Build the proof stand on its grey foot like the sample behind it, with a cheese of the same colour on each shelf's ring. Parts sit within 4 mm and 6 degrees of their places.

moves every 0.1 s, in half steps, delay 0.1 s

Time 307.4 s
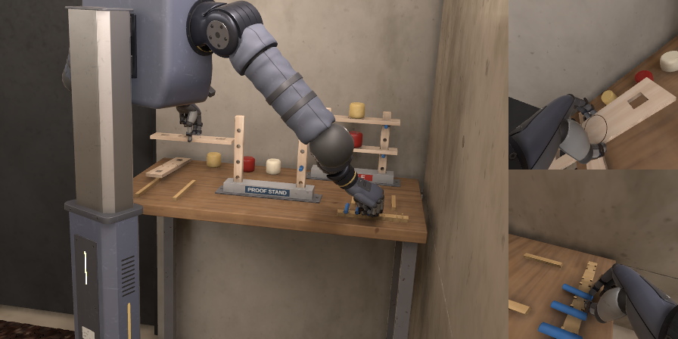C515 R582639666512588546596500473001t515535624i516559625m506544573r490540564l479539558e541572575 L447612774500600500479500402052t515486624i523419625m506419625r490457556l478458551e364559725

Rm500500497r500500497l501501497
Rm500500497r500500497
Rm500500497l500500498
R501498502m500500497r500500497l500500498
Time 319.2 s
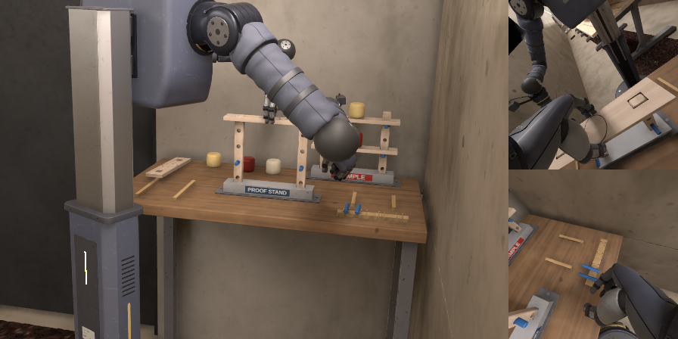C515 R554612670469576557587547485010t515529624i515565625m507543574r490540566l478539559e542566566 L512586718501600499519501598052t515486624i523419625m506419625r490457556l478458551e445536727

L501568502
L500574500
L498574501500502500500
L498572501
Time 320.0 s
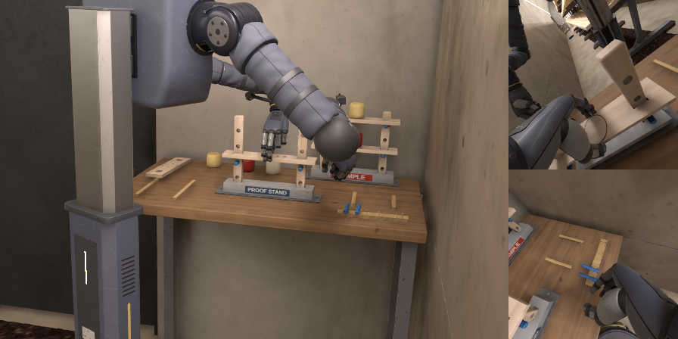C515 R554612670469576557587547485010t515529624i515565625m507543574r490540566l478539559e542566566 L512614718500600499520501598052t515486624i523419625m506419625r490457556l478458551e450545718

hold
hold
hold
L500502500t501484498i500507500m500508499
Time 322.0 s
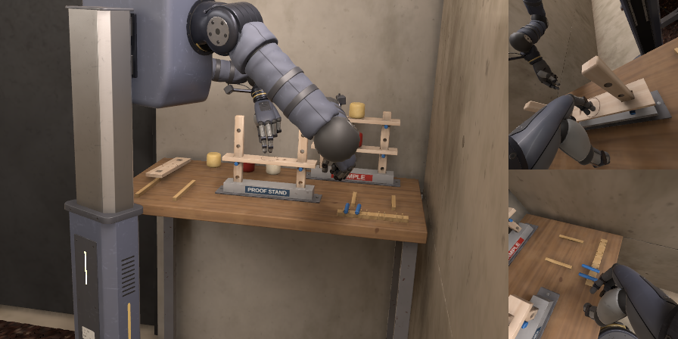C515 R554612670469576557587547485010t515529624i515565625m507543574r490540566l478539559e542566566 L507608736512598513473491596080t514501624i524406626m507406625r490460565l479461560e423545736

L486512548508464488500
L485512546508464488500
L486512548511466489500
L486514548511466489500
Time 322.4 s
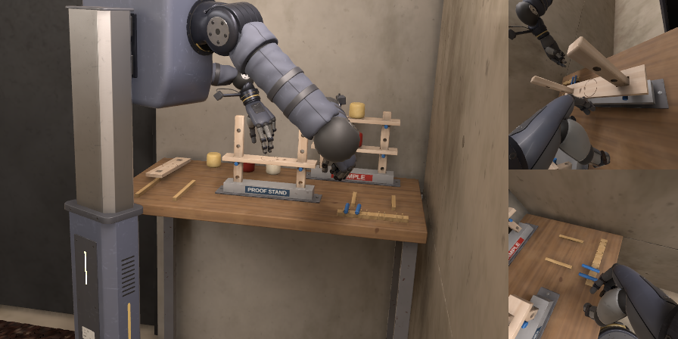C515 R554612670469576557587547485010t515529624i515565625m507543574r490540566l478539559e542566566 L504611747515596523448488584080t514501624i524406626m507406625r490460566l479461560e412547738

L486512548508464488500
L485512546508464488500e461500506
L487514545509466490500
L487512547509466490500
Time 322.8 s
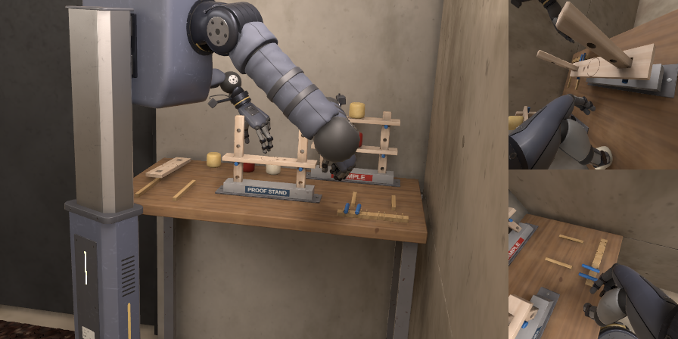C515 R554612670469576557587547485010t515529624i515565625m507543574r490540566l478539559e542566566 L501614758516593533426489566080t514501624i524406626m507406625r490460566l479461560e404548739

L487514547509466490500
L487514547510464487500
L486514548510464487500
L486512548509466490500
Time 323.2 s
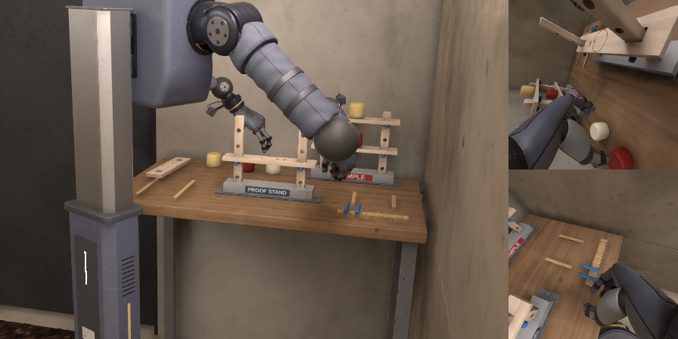C515 R554612670469576557587547485010t515529624i515565625m507543574r490540566l478539559e542566566 L499616768513590542412492547080t514501624i524406626m507406625r490460566l479461560e400549738

L487512547509466490500
L487516547509464490500
L488520544509466490500
L493530534506478493500
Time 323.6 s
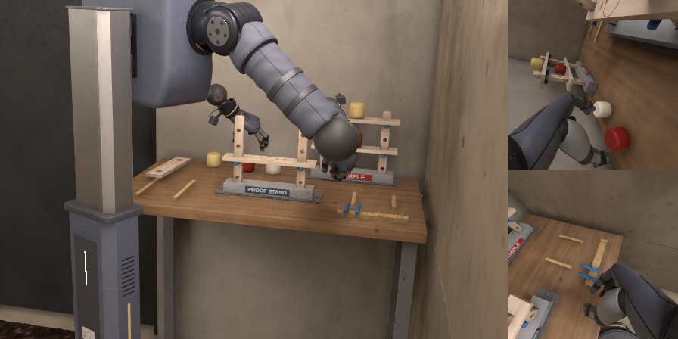C515 R554612670469576557587547485010t515529624i515565625m507543574r490540566l478539559e542566566 L496619779508586550402497521080t514501624i524406626m507406625r490460566l479461560e397552737

L497536519503488497500
L499526507
hold
L500500500502500499500
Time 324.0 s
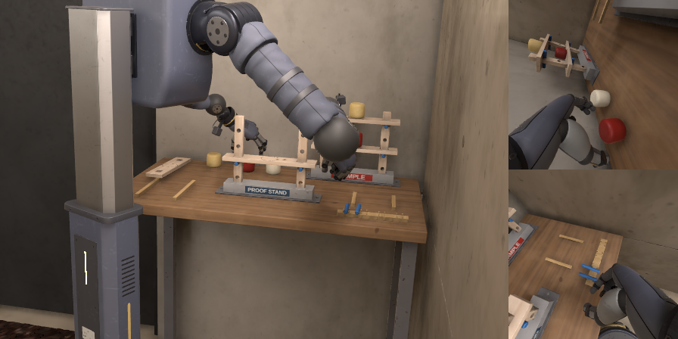C515 R554612670469576557587547485010t515529624i515565625m507543574r490540566l478539559e542566566 L495626784505584553400500510080t514501624i524406626m507406625r490460566l479461560e399557734

L500498500
hold
hold
hold
L502516504t501495500i500504500m500505500
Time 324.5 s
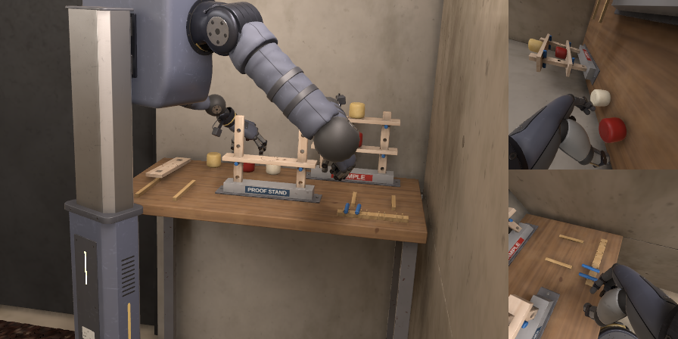C515 R554612670469576557587547485010t515529624i515565625m507543574r490540566l478539559e542566566 L495626784505584554400500510080t514501624i524406626m507406625r490460566l479461560e399557734

L501532508
L501540508t500495500i500504500m500505500
L500540511499500503500t500495500i500504500m500505500
L501532508t500495500i500504500m500505500
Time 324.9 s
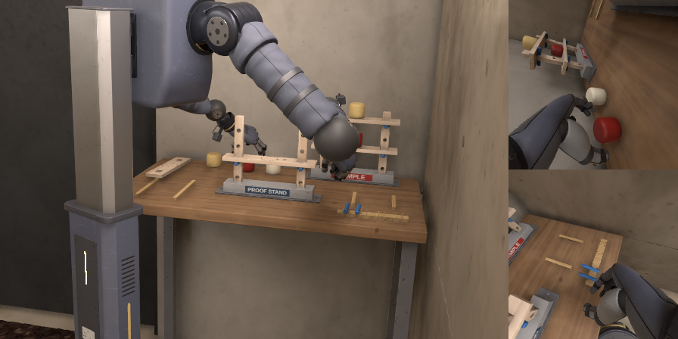C515 R554612670469576557587547485010t515529624i515565625m507543574r490540566l478539559e542566566 L495633785505584554400500510071t515496624i524410626m506411626r490460566l479461560e404559733

L501522506t500495500i500504500m500505500
Lt500496500i500505500m500505500
Lt500496500m500505500
L500500500t500496500i500505500m500505500
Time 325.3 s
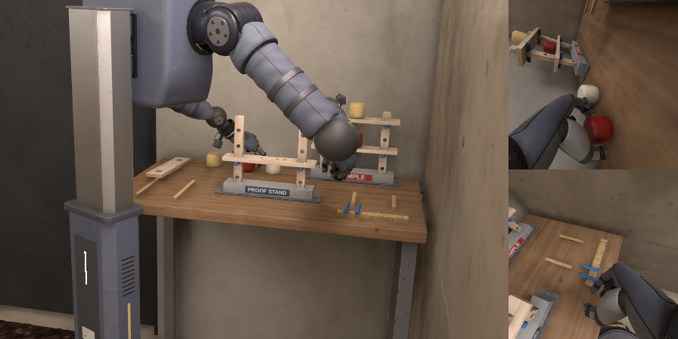C515 R554612670469576557587547485010t515529624i515565625m507543574r490540566l478539559e542566566 L495637787504584553400499510061t515491624i524415626m506416626r490460566l479461560e406559732

Lt500496500i500505500m500505500
Lt500496500i500505500m500505500
Lt500496500i500505500m500505500
Lt500501500i500505500m500500499
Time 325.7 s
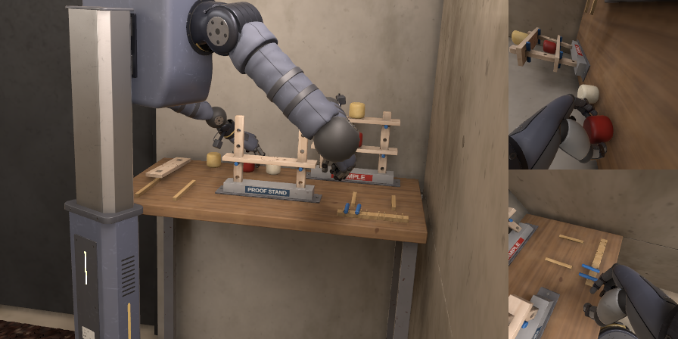C515 R554612670469576557587547485010t515529624i515565625m507543574r490540566l478539559e542566566 L495637787504584553400499510049t515487624i524422626m506423626r490460566l479461560e407559732

Lt500500499i500501500m500501500
Lt500495500i500501500m500503499l500500499
Lt501489499i500503499m500505499r500500497l500500497
Ll501500497
Lt500490499i499504499m500505499r500500497
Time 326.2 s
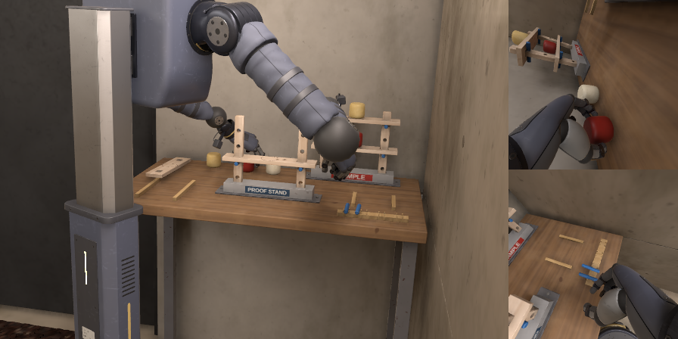C515 R554612670469576557587547485010t515529624i515565625m507543574r490540566l478539559e542566566 L495637787505584553400499510048t515486624i524423625m506423625r490460564l479461558e407559732

L500496500i499505500m500506499r500500497l501499497
L499478498
L501456493r500500497
L502438473r500500497l500500498
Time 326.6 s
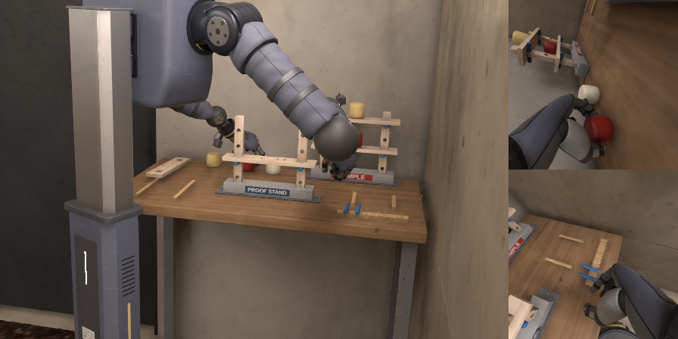C515 R554612670469576557587547485010t515529624i515565625m507543574r490540566l478539559e542566566 L495634786504584553400499510047t515486624i524423626m506424625r490460561l479460555e404558733

L503428451
L503424436500502500500i500504499r500499497l500500498
L505428426
L510432422e476494504
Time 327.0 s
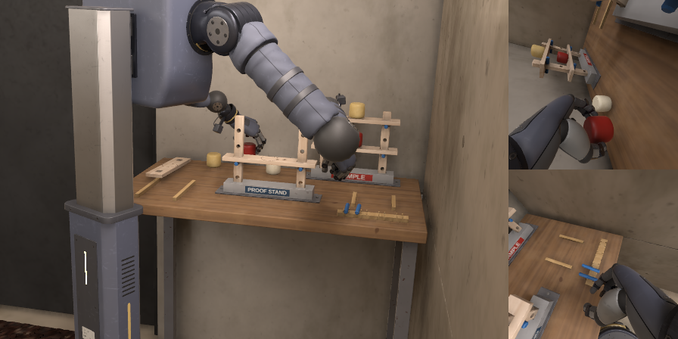C515 R554612670469576557587547485010t515529624i515565625m507543574r490540566l478539559e542566566 L496618775505584553401499511047t515486624i524423625m507424625r490459558l479460553e394557734

L516434421r499499499l500499499e491494504
L523436421e505496502
L529438420e518500501
L534442418r500499499l500499499e532504499
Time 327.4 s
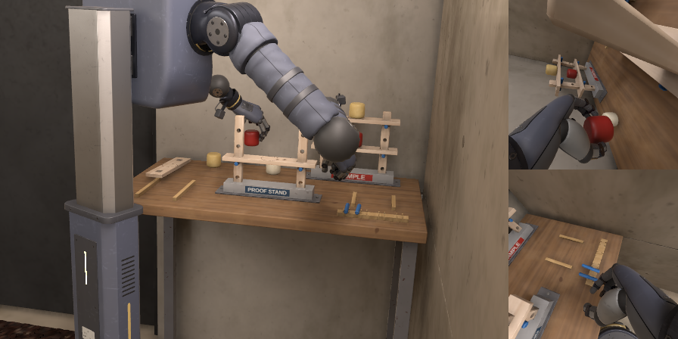C515 R554612670469576557587547485010t515529624i515565625m507543574r490540566l478539559e542566566 L499604758505584553401499511047t515486624i524423625m507424625r490458557l478459552e395556734

L538448416e542504497
L538458412
L536472406500502500500
L530488402
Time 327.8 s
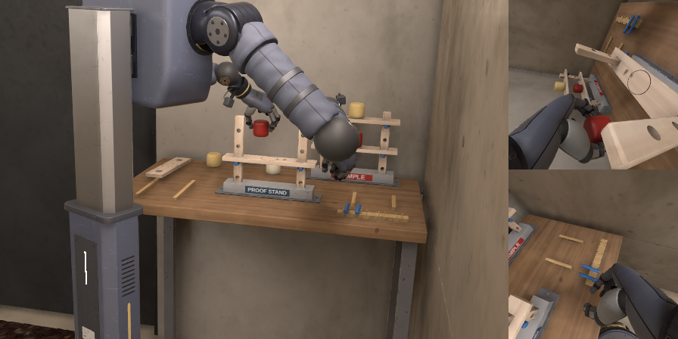C515 R554612670469576557587547485010t515529624i515565625m507543574r490540566l478539559e542566566 L507594741505584553401499511047t515486624i524423625m507424625r490458556l478458551e402558734

L524506403
L517528419
L512544441
L504548470
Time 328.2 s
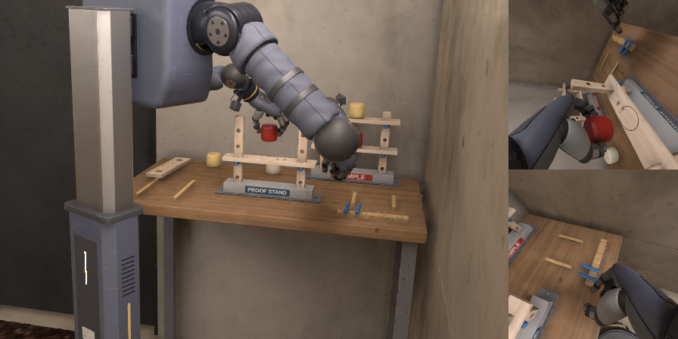C515 R554612670469576557587547485010t515529624i515565625m507543574r490540566l478539559e542566566 L512595721506584553401500511047t515486624i524423625m507424625r490458556l478458551e411564728

L500542489
L500524500
hold
hold
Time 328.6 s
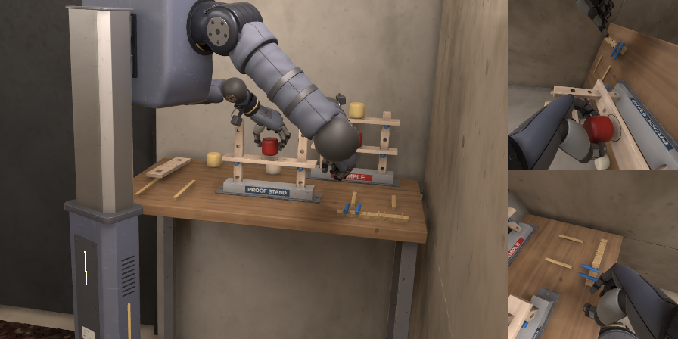C515 R554612670469576557587547485010t515529624i515565625m507543574r490540566l478539559e542566566 L513604717506584553401499511047t515486624i524423625m507424625r490458556l478458551e412568724

hold
hold
L498504501
L498512501
L498514501
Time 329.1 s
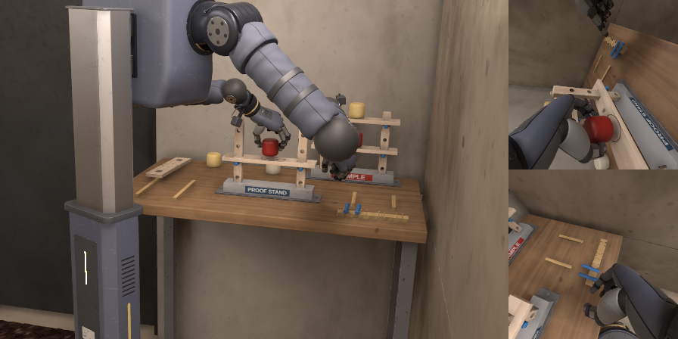C515 R554612670469576557587547485010t515529624i515565625m507543574r490540566l478539559e542566566 L513605717506584553401499512047t515486624i524423625m507424625r490458556l478458551e412568724

L500510500
L500506500
hold
hold
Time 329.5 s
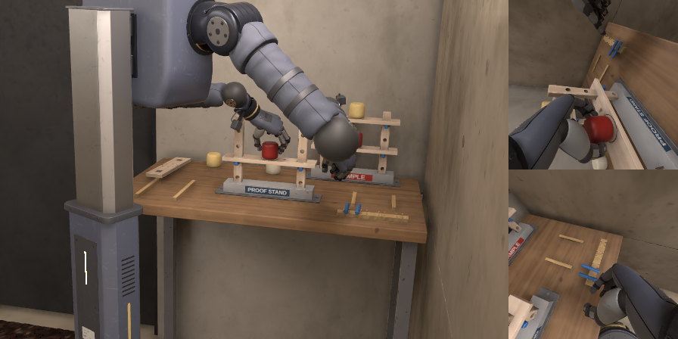C515 R554612670469576557587547485010t515529624i515565625m507543574r490540566l478539559e542566566 L513607717506584553401499512047t515486624i524423625m507424625r490458556l478458551e411569723

L500500500
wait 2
R506502504493498499500 L499502498t500493500i499503500m500504499r500499500
R513506510483496496500 Lt500498500i500501500m500501500r500499500
R518510516473496494500 Lt500501500i500499500m500499500r500501500
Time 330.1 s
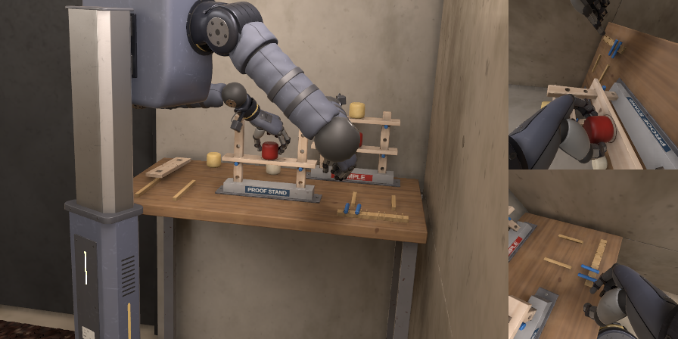C515 R556613671469580552588545483010t515529624i515565625m507543574r490540566l478539559e543567569 L513607717506584553401500512048t515487624i524423625m507424625r490457556l478458551e411569723

R524514520468496492500 L500498500t500502500i500498500m500498500r500501500e503492507
R527514523464494492500 L498480496t500503500i500496500m500497500e507488510
R530514524464494492500 L498456494t500504500i500495500m500496500
R529514522464494492500 L498432505497502499500t500511500i500488500m500487500r500500503l500501504
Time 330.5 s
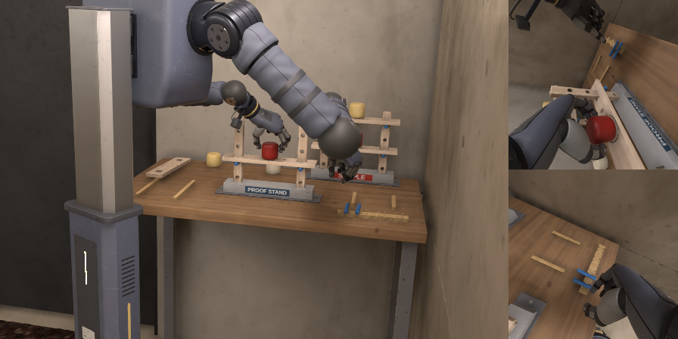C515 R561616674472591531590536477010t515529624i515565625m507543574r490540566l478539559e546569581 L513604717506584553401499512053t515489624i524420625m507421626r490458556l478458551e412568724

R527516521464494492500 L496422526496504495500t500511500i500486500m500485500r500501503l500501503
R525516524464494492500 L492436562492506492500r500501507l501502506
R525516524464494492500 L487456591489506489500l500501503
R526516526464494492500 L476470602488508488500l500500503
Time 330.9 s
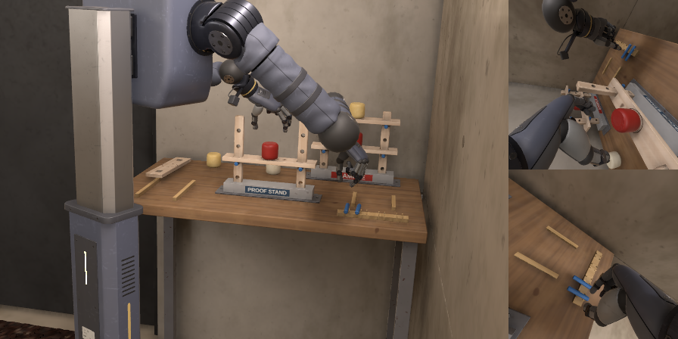C515 R568620678477597500594522473010t515529624i515565625m507543574r490540566l478539559e547568604 L511589728512587548401505515079t515500624i524406625m507406626r490459562l478460556e406559732

R525516524464494492500 L462476599487510486500r500500502l500500502
R527516521464494492500 L445482591487510484500r500500502
R527518521464494492500 L431488582487510484500r500500502
R527522521466494491500 L420500571487510486500l501500501
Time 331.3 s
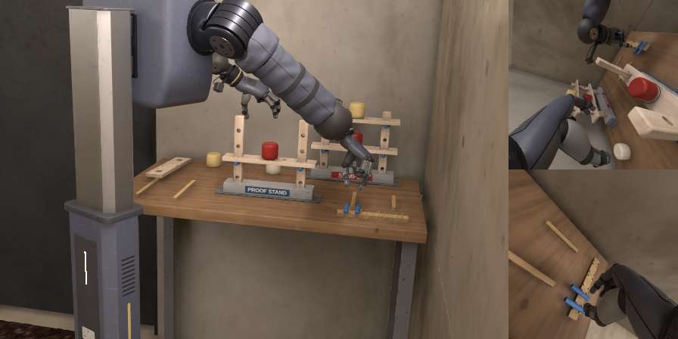C515 R574624682483594472596509473010t515529624i515565625m507543574r490540566l478539559e545565623 L501585748525589538404518522080t515501624i524406625m507406626r490459565l478460558e386551737

R524524520467494490500 L416514562487510486500
R515532511477496492500 L414532548487508486500
R508540503488498497500 L413548535490506487500r500501501l500501501
R506528498 L417560525492506491500
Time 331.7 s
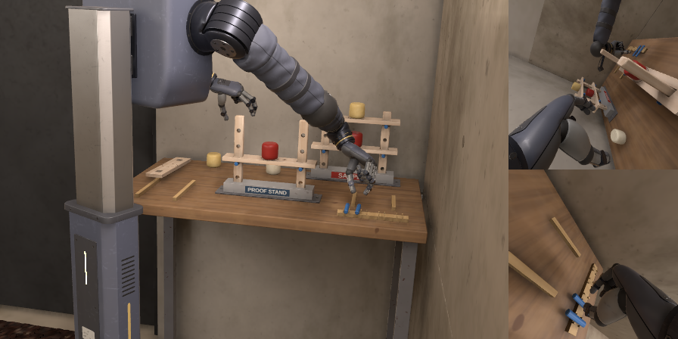C515 R578630684488589455597500475010t515529624i515565625m507543574r490540566l478539559e539562636 L484590758536589530408529525080t515501624i524406625m507406626r490459565l479460559e371546736

R502508499 L420566517492506492500
L424570511494506492500
L431570508494506492500
L445556504496504495500
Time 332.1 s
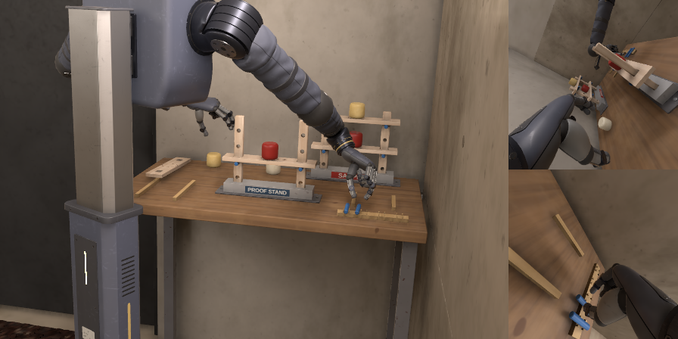C515 R578632684489588455597500475010t515529624i515565625m507543574r490540566l479539559e537562639 L466606762543587522411537527080t515501624i524406625m507406626r490460566l479461560e357550726

L463538501498502496500
L485520500499502498500
hold
hold
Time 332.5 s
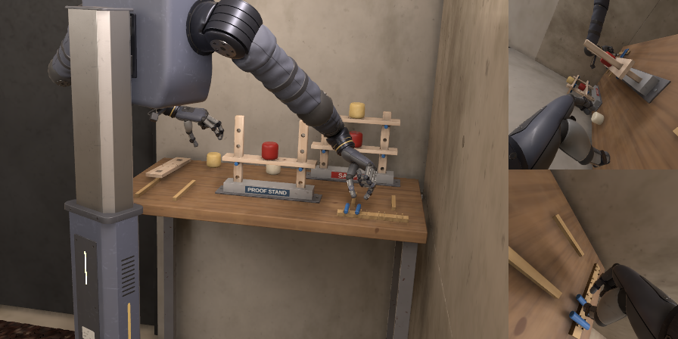C515 R578632684489588455597500475010t515529624i515565625m507543574r490540566l479539559e537562639 L461612763545587521412539528080t515501624i524406625m507406626r490460566l479461560e355554723

hold
R500516496
R501532491
R499536492 L499500498
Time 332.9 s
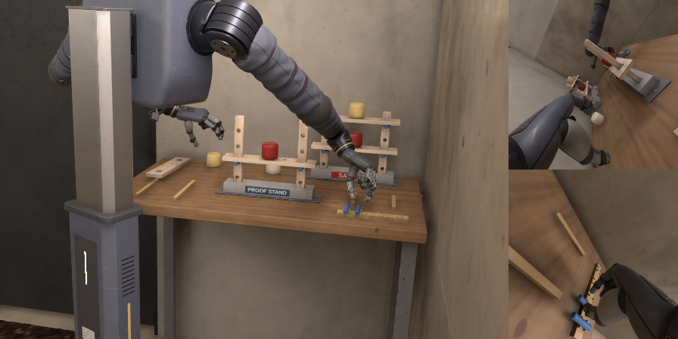C515 R578634683488588455597500475010t515529624i515565625m507543574r490540566l479539559e537562639 L461612763545587521412539528080t515501624i524406625m507406626r490460566l479461560e355553723

R498528494
R498516496
hold
hold
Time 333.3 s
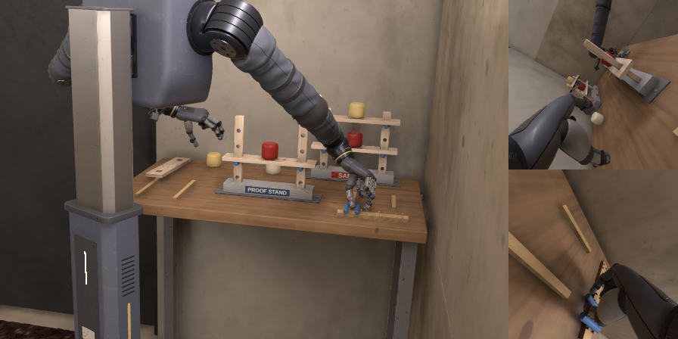C515 R578639682488588455597500475010t515529624i515565625m507543574r490540566l479539559e534564641 L461612762545587521412539528080t515501624i524406625m507406626r490460566l479461560e355553723

R498500501502498499500t500503500i501496500
R498498501
Rt500503500i501496500
Rt500503500i500496500
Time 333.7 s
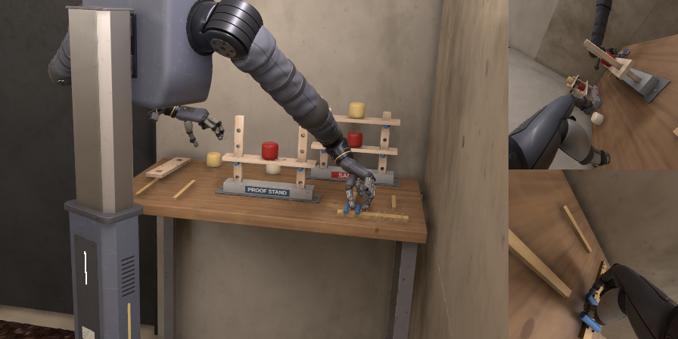C515 R578639683489589455597500476006t515531624i516561625m507543574r490540566l478539559e534564640 L461612762545587521412539528080t515501624i524406625m507406626r490460566l479461560e355553723

R500500500498500501500i500496500
Rt500503500i500496500
Rt499503500i500495500
Rt500501500i500497499
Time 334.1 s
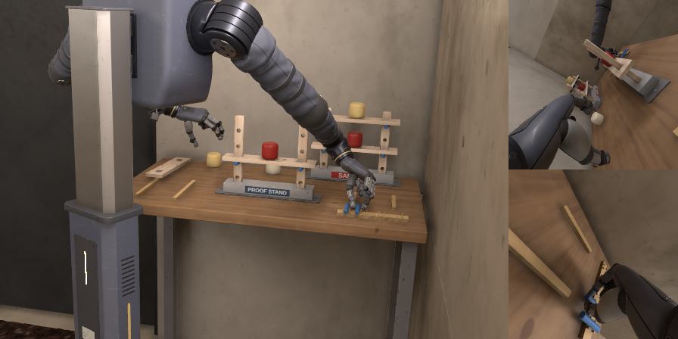C515 R578639683489588454597500476002t515533624i516558626m507544574r490540566l479539559e534564640 L461612762545587521412539528080t515501624i524406625m507406626r490460566l479461560e355553723

Rt500506498i501493497m500500498r500500498l500501499
Rt501508498i501493497m500500497r500500497l501500497
Rt501510497i501492497l501501497
Rm500500497r500500497
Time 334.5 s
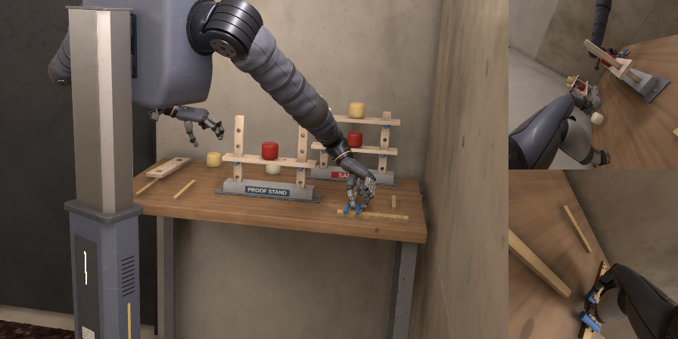C515 R578639683489588454597500476001t515534624i516557625m507544572r490540563l479539557e534564640 L461612762545587521412539528080t515501624i524406625m507406626r490460566l479461560e355553723

R500496500t501508498i501492498m500500497r500500497l501501498 L498500501
R500478500m500500497l500500498 L486504508498500505500
R498458501501498502500m500500497r500500497l500500498 L472512516494500511500
R493442505499486507500e538488466 L455518526491500519500e500476515
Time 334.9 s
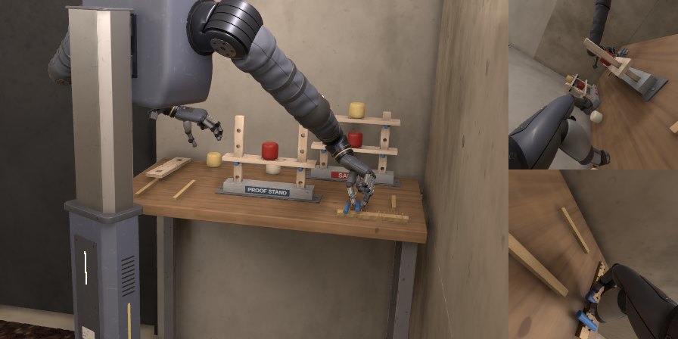C515 R578635683489588455597500477001t515534624i516556626m507544568r490540560l479540554e537564637 L458613764541589519411536527080t515501624i524406625m507406626r490460566l479461560e355552724

R489434509498476512500m500500497r500501497l500501498 L441524534489500524500e502472519
R486438513497470514500 L432528540488500527500
R482446514496468515500m500500497l500501498 L430532541487500530500
R482448514496468517500m500500497r500501498 L429530542487500530500
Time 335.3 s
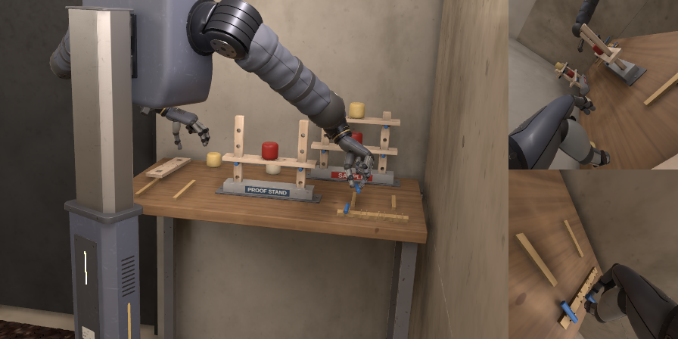C515 R575623685490587451600508495001t515534624i516556626m507544566r490541558l479541552e543561632 L445619771525596512406522525080t515501624i524406625m507406626r490460566l479461560e355548726

R485448515498466516500 L430530541487498530500
R484448513498466516500 L435536537486498528500
R484450513496468517500m500501499r499502499l500501499 L446540532489500524500
R482450514496468517500 L466540521494500516500
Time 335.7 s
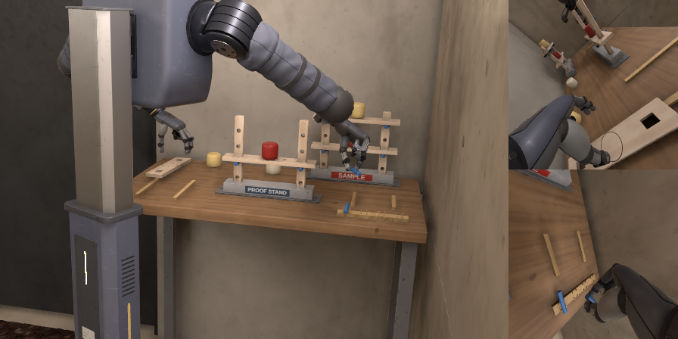C515 R571610688493585447595522523001t515534624i516556626m507544563r490542556l478541551e549557628 L428628780502600501403502523080t515501624i524406625m507406626r490460566l479461560e362549730

R483448516497466514500 L485534511
R482448514497466514500 L496518502501500502500
R483448512496468517500e517472499 L499504498
R483448512496468517500
